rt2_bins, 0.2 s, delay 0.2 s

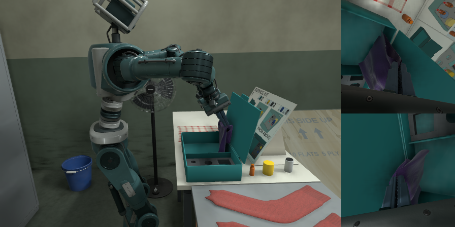R 454 -254 987, 46 -10 -88, -86 20 -47, 2. L 483 -148 986, 43 -30 -85, 90 1 45, 4. Base. Camera -21 -1085 1309, 25 93 -28, 96 -27 -3

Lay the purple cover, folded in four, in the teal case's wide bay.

0 110 132 119 131 137 128 248 111 132 119 132 138 128 247 128 128 128
